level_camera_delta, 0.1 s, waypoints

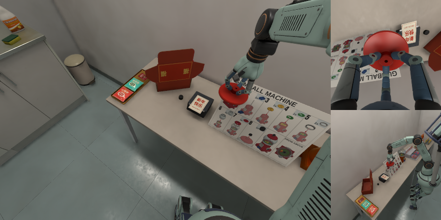R 297 437 405, 0 100 1, -21 -1 98, 27, tips 0 -21 146, 19 11 146, -19 11 146. Base. Camera 736, 0 83 56, 100 0 0

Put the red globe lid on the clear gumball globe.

R526487497499504499485t500513494i483490491m516490492 B500500500
